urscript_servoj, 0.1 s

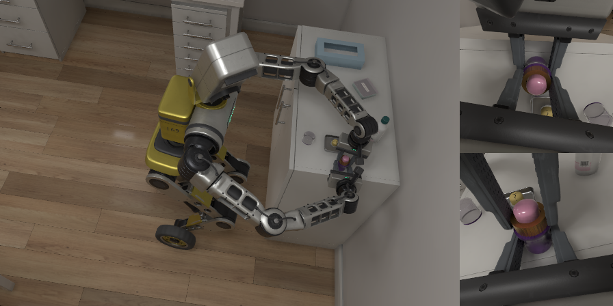R joints 71 21 -79 59 -41 58 -81, 547 37 16, -7 92 -39, 100 8 -1, 38. L joints 95 8 -89 58 93 -94 -45, 547 39 56, 0 0 -100, -100 8 0, 38. Torso joints 263. Base. Camera 235 -791 1289, -7 51 -86, 97 25 7
servoj([1.2474, 0.3625, -1.3726, 1.0212, -0.7162, 1.0208, -1.4145]) # right
rq_move(167) # right
servoj([1.6560, 0.1453, -1.5483, 1.0123, 1.6250, -1.6447, -0.7770]) # left
rq_move(168) # left
set_torso([0.263])
set_base([0.000, 0.000, 0.0000])

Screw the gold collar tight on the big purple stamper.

servoj([1.2492, 0.3654, -1.3714, 1.0279, -0.7178, 1.0182, -1.4164]) # right
rq_move(254) # right
servoj([1.6615, 0.1452, -1.5535, 1.0126, 1.6308, -1.6440, -1.2217]) # left
rq_move(255) # left
set_torso([0.261])
set_base([0.000, 0.000, 0.0003])
